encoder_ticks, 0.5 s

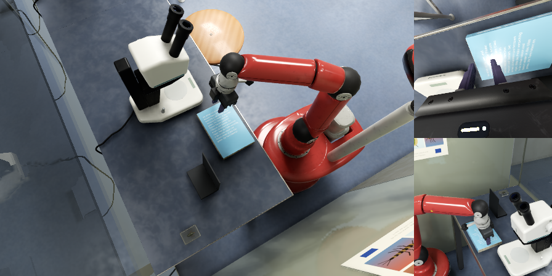R joints 8 -3 -26 91 5 83 -34, 398 -209 55, 18 1 -98, 0 100 1, 34. Torso joints 156. Camera 648 154 952, -16 -29 -95, -88 48 0
2140,2014,1756,3084,2101,2997,1661,34,156

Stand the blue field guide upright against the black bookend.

2094,1983,1820,3117,2077,2985,1767,70,156
